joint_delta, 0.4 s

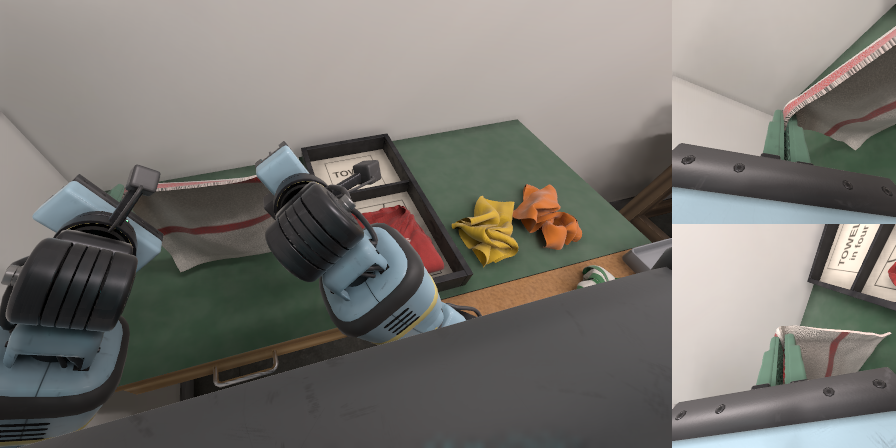R joints 43 0 -44 126 -26 -95 97, 493 -44 1078, 91 0 -40, -36 -47 -81, 5. L joints 40 21 -34 136 -17 -95 -24, 495 195 1081, 92 16 -36, -26 -46 -85, 3. Torso joints 483. Base. Head -15 52. Camera 130 -19 1398, 59 -16 -79, -26 -97 0

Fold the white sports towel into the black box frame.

R486516504458515542523499 L479510503457514548515498
